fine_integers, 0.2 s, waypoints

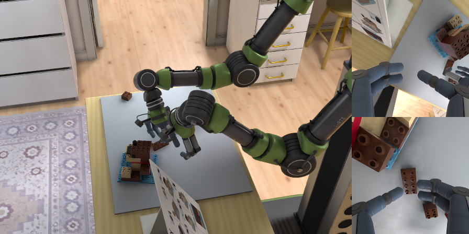R 585 -127 37, 0 0 -100, 41 -91 0, 24, tips 0 -21 130, 12 19 131, -12 20 131. L 544 79 188, 0 1 -100, 47 -88 -1, 24, tips 0 21 130, 12 -20 131, -12 -20 131. Base. Camera 733 989 1200, -14 -72 -68, -98 19 0
58496,-12676,3741,-30664,-6610,-28,2392,0,-2126,12979,1152,1942,13093,-1151,2009,13083,54402,7946,18842,-30420,-7560,13,2416,0,2106,12969,1151,-2008,13103,-1152,-2031,13113,0,0,0

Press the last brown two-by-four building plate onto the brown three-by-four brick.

58483,-12674,1468,-30665,-6602,21,2392,0,-2133,12973,1151,1952,13085,-1152,2020,13074,54484,7950,18920,-30421,-7548,12,2416,0,2102,12976,1151,-1945,13094,-1151,-1969,13105,5,-76,-3
